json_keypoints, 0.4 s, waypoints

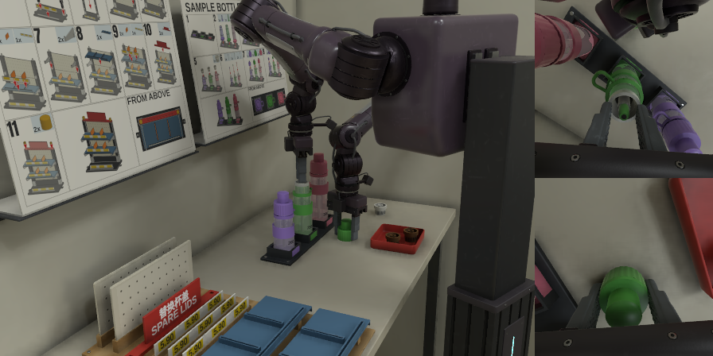R 388 -81 17, 1 0 -100, -100 -9 -1, 50. L 465 22 193, 0 1 -100, -84 54 0, 28. Base. Camera -659 1030 632, 75 -59 -28, -63 -78 -3
{"right": {"points": [387.0, -81.4, 136.6, 422.6, -77.8, 16.8, 353.1, -83.8, 16.3]}, "left": {"points": [465.2, 21.7, 312.5, 444.9, 35.4, 192.6, 485.7, 9.3, 192.5]}, "base": [0.0, 0.0, 0.000]}

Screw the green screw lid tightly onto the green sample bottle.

{"right": {"points": [387.6, -81.9, 139.3, 417.7, -78.3, 19.4, 358.2, -84.0, 19.2]}, "left": {"points": [464.5, 23.7, 336.0, 444.1, 37.2, 216.0, 485.1, 11.5, 215.9]}, "base": [-0.1, 0.0, 0.000]}
